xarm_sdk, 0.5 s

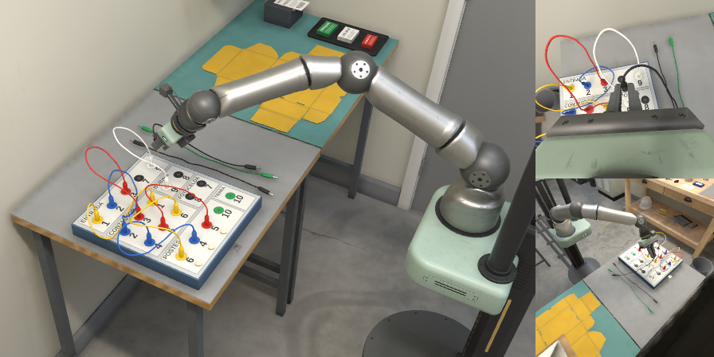R 793 257 185, 63 -7 -77, -10 -99 0, 11. Camera -1 1363 1284, 30 -68 -67, -89 -45 6
arm.set_servo_cartesian([792.7, 257.3, 184.9, 179.8, -39.4, -5.7])
arm.set_gripper_position(85)

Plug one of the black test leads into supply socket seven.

arm.set_servo_cartesian([849.2, 266.1, 121.5, 179.8, -45.8, -6.2])
arm.set_gripper_position(0)
